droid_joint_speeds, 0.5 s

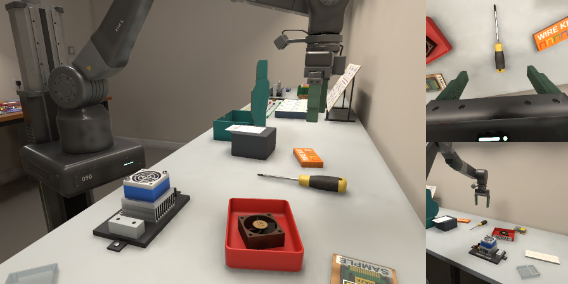R joints -25 49 55 0 76 14, 660 211 979, 0 0 -100, -19 98 0, 106. Torso joints 438. Camera 853 -383 1089, -60 75 -29, 78 62 -1

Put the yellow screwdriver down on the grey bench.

[0.00, -0.06, 0.07, 0.00, -0.01, 0.00, 0.00, 0.000]
